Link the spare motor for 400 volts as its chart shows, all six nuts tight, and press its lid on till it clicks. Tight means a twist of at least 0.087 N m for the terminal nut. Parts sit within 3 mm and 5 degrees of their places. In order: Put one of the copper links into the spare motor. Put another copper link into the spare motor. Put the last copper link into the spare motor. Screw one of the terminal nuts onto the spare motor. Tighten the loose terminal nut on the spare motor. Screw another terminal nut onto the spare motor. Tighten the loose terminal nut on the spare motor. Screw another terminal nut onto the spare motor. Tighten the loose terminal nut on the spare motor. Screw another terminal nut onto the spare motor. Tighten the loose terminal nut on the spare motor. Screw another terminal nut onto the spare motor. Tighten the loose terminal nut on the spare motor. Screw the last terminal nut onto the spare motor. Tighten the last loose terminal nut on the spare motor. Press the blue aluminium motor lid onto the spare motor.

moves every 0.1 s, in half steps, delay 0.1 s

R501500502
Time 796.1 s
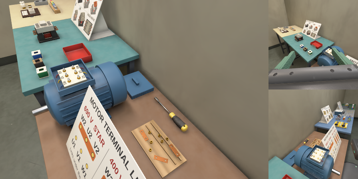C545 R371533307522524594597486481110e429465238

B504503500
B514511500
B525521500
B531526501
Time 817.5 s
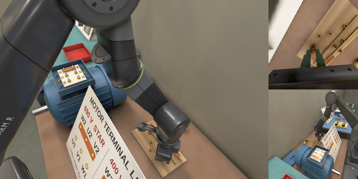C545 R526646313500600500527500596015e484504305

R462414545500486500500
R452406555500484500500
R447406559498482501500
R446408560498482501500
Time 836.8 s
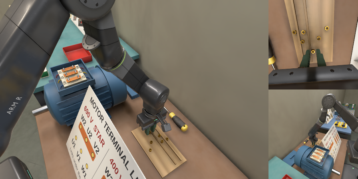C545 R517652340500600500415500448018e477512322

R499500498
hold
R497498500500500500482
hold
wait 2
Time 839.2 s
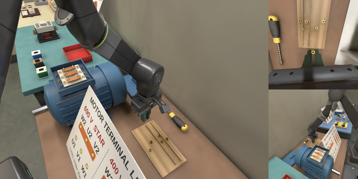C545 R508628346501600500432501427009e460492315

R433404537498428501500
R430406540500424500500
R428406541501422502500
R424410539500420503500
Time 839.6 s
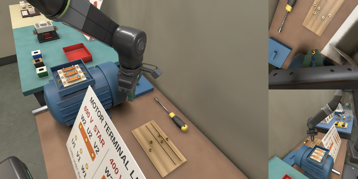C545 R493607354501600500481500402009e444481308

R421414539498416501500
R416418538500416500500
R410424538501416502500
R405432534501418502500
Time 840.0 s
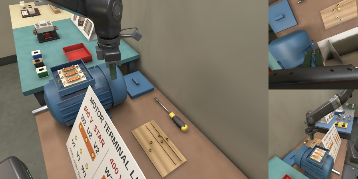C545 R476589363501600500542499409009e431474301

R399442533500420500500
R391458532500424500500
R384476530500428503500
R386500523500440503500
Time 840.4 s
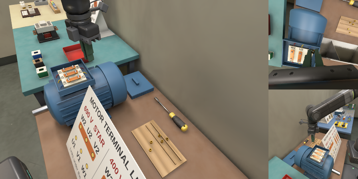C545 R453578370501600500585499448009e421471297

R394528517501454502500
R415544511501470502500
R441548506500482500500
R468540502501492502500
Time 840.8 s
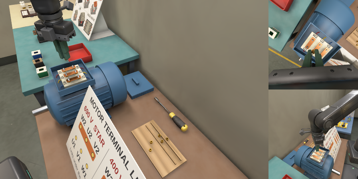C545 R432584374501600500597499476009e414472301

R487530500501498502500
R496516498
R500506497500500500500
hold
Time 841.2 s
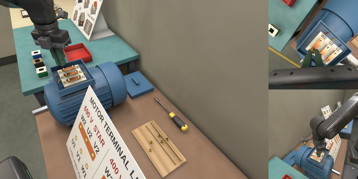C545 R429590374500600500598500479009e414474303

hold
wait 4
R502498496
hold
hold
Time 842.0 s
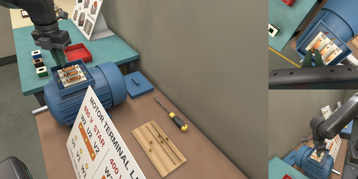C545 R430590374500600500598500479009e414473303

hold
R502504499
R502508499
R500510497
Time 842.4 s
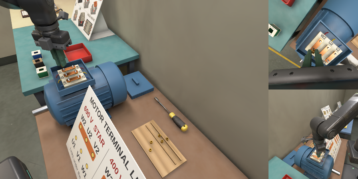C545 R430591374500600500598500479009e414474304

R499510498
R499508498
R500506497500506500500
R500502497500546500500
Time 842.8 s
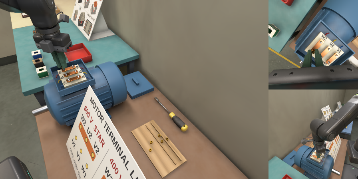C545 R430593374500600500597500477009e414474305

R500500497500588500500
R500500497500608500500
R500502497500612500500
R500502497500612500500
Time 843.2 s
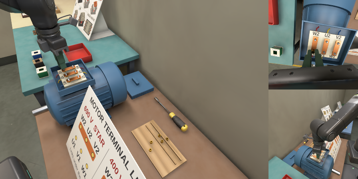C545 R430593374500600500557500418009e414474305

R500502497500612500500
R500502497500612500500
R500502497500612500500
R500502497500612500500
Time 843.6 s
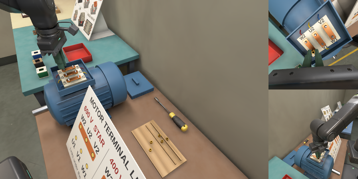C545 R430593374500600500477500403009e414474305

R500500497500612500500
R500500497501614502500
R500502497501614502500
R500502497498612501500
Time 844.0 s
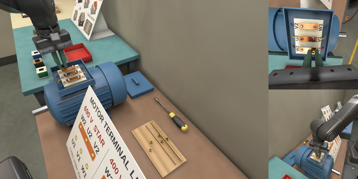C545 R430593374500600501412500452009e414474305

R500502497498612501500
R500500497500612500500
R500500497501612502500
R500500497501612502500
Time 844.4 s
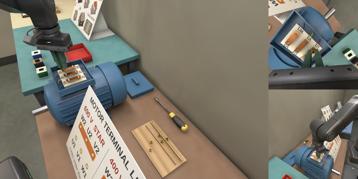C545 R430593374500600500406500533009e414474305

R500500497500612500500
R500500497500612500500
R500500497500612500500
R500500497501612502500
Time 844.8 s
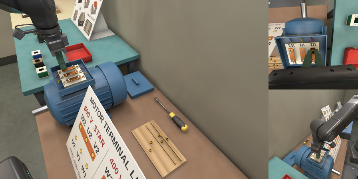C545 R430593374500600500452500588009e414474305

R500500497501612502500
R500500497500614500500
R500500497500614500500
R500500497500612500500
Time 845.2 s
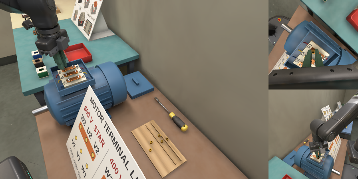C545 R430593374500600500543500590009e414474305

R500500497501612502500
R500500497501612502500
R500500497500604500500
R500500497500566500500
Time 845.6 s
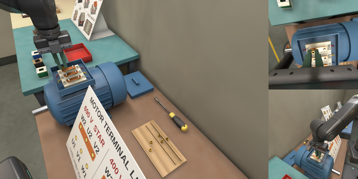C545 R430593374500600500595500531009e414474305

R500500497500524500500
hold
hold
R500500497500500500510
R500500497500500500507
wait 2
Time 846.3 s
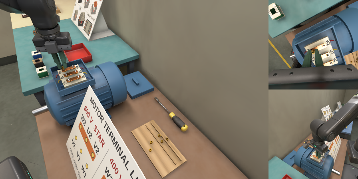C545 R430593374500600500598500520009e414474305

hold
hold
R502500499500492500500
R502500499500452500500
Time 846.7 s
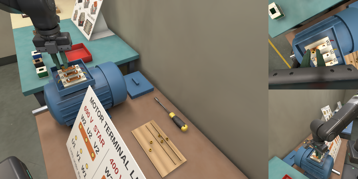C545 R430593374500600500597500522016e414475305

R500498500500408500500
R499498498500388500500
R500500497500384500500
R500500497500382500500
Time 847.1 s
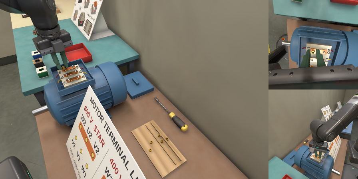C545 R430593374500600500555500583016e414475305

R500500497500382500500
R500500497500382500500
R500500497500384500500
R500498497501384502500
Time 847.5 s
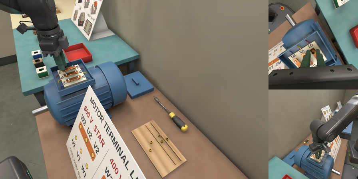C545 R430594374500600500471500596016e414475306

R500498497501384502500
R502500499500382500500
R502500499502382499500
R500500497502384499500
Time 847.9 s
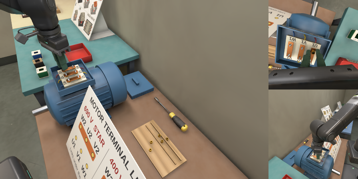C545 R430594374500600500408500539016e414475305

R500498497500384500500
R500498497500382500500
R500500497500382500500
R500500497500384500500
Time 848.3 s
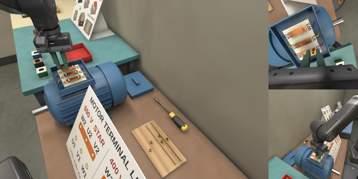C545 R430594374500600500411500455016e414475305

R502500499502384499500
R502500499502382499500
R500498497500382500500
R500498497500384500500
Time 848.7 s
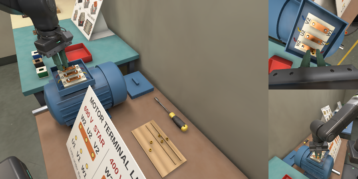C545 R430594374500600500477500403016e414475306

R500500497502384499500
R500500497502382499500
R500500497500390500484
R500498497500432500500
